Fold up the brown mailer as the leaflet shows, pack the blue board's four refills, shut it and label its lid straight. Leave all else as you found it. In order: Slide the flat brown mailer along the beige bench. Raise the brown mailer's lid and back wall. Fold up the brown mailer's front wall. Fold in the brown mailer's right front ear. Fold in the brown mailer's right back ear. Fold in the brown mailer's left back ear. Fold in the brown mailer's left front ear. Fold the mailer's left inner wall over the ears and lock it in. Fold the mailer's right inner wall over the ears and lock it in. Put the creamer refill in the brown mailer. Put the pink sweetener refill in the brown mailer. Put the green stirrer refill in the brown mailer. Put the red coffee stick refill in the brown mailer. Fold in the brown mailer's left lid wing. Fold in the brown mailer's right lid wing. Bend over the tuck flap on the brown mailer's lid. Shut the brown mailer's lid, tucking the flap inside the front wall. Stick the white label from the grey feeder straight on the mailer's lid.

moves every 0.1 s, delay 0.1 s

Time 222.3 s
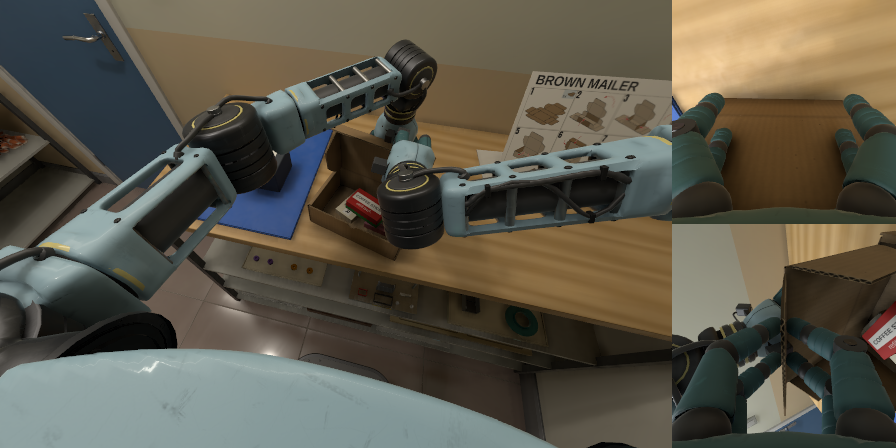C558 R533582337519542589479590462000t519493632i519509631m481509631r481492631e594534277 L533610361504599509588501453104t518560631i519440631m481440631r481560631e468558311 E514557

R497504496501500499500t500510495i500486493m500486493r500513493
R496507494502500498500t500519489i500473483m500473483r500526484
R496510493503500498500t500525484i500465474m500464474r500533474
R495512491503500498500i500466475r500532475
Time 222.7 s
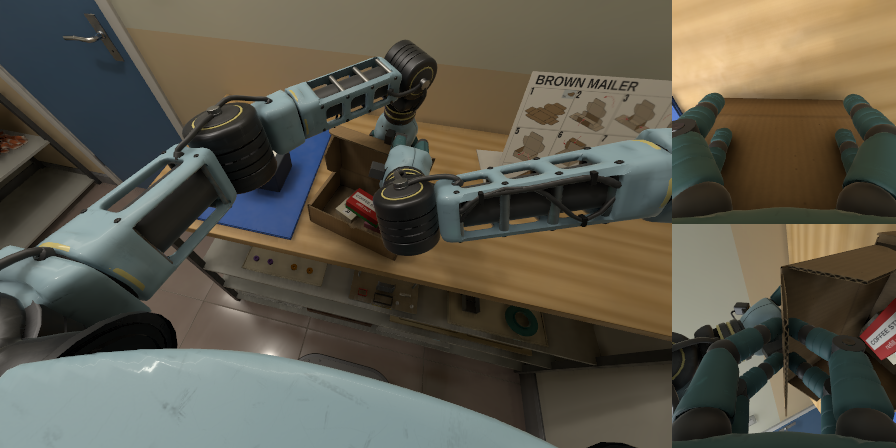C558 R532583336520540589480591463000t519494630i519507630m481508630r481494630e593535278 L533610361504599510588501453104t518560631i519440631m481440631r481560631e467558312 E514557

R495513490503500499500r500531477
R494514489503500499500i500467476
R493515488502500499500
R493516487502500499500
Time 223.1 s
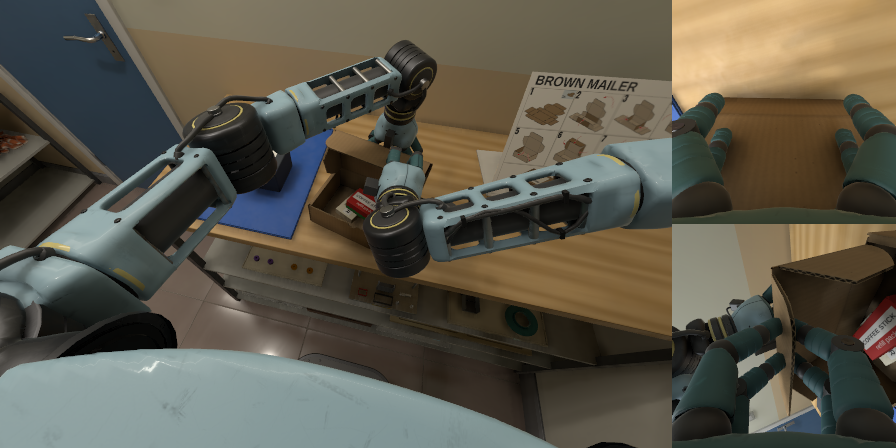C558 R530587333520535591482593468000t519493630i519506630m481508631r481496629e590537281 L533610361505599510588501453104t518560631i519440631m481440631r481560631e468558312 E514557

R493516487502500500500
R493517488502500500500t500524486i500468476m500464473r500528479
R493517488502500500500
R493518488502500500500
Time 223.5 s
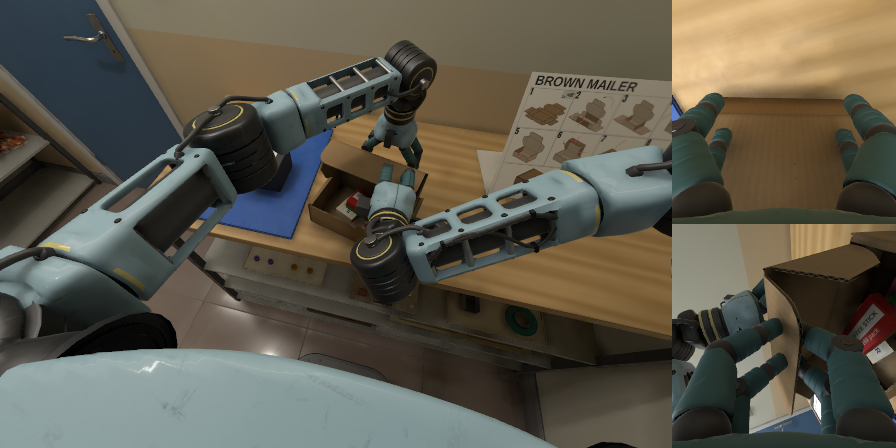C558 R528591328522531592485595471000t518493630i519506630m481510632r481497629e585541284 L533610361505599510588501453104t518560631i519440631m481440631r481560631e468558312 E514557

R494517489502500501500m500463472r500527481
R495516492501500501500
R497513495
Rm500462471
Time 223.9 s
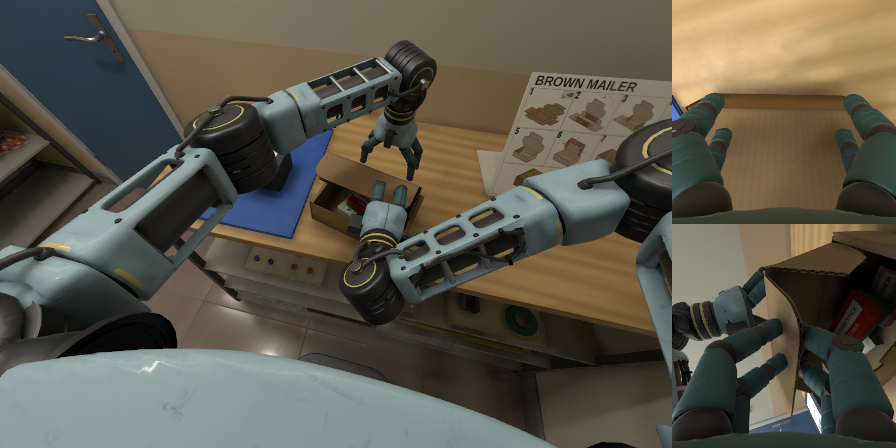C558 R525596324523528593487596475000t518493630i519506630m481510632r481497629e579545286 L533610361505599510588500453104t518560631i519440631m481440631r481560631e468558312 E514557

R500504498500499502500 L500499499
hold
hold
hold
